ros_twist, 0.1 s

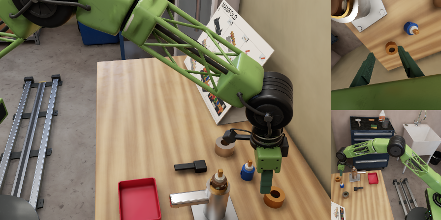R 1066 -96 985, 13 3 -99, -5 100 3, 61. Camera 908 -646 1616, -11 77 -63, 99 15 0

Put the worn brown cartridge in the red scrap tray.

twist: {linear: {x: -0.163, y: -0.062, z: 0.148}, angular: {x: 0.02, y: -0.48, z: 0.50}}
gripper: {position: 0.061}
